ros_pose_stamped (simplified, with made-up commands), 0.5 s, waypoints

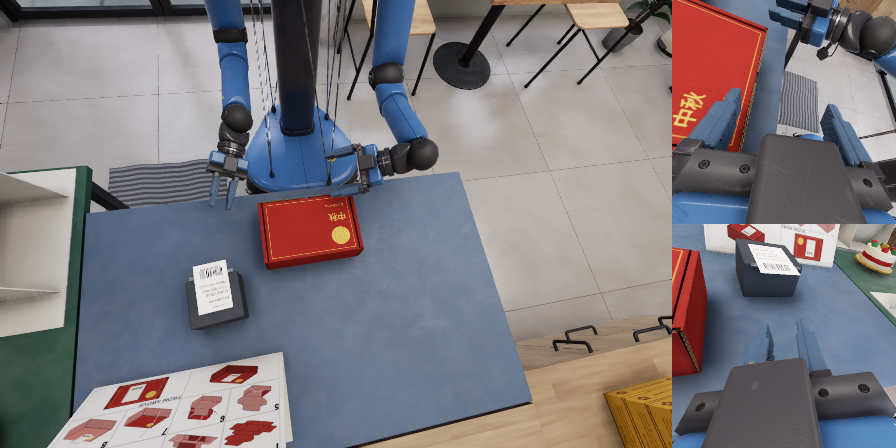R 539 -286 83, 92 -31 -25, -19 -89 41, 29. L 518 4 129, -9 -90 -43, -98 1 18, 92. Base. Camera 871 -136 843, -29 16 -94, 18 98 11
right_pose: {position: {x: 0.5394, y: -0.2859, z: 0.0828}, orientation: {x: 0.788, y: 0.043, z: 0.571, w: 0.226}}
right_gripper: {position: 0.0290}
left_pose: {position: {x: 0.5179, y: 0.0043, z: 0.1286}, orientation: {x: 0.629, y: -0.566, z: 0.315, w: 0.430}}
left_gripper: {position: 0.0918}
base: {forward: 0.0000, left: 0.0000, turn_left: 0.000}

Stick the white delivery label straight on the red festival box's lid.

right_pose: {position: {x: 0.5932, y: -0.3096, z: 0.1005}, orientation: {x: 0.664, y: 0.238, z: 0.583, w: 0.404}}
left_pose: {position: {x: 0.5178, y: 0.0043, z: 0.1287}, orientation: {x: 0.629, y: -0.566, z: 0.315, w: 0.430}}
base: {forward: -0.0001, left: 0.0000, turn_left: 0.000}
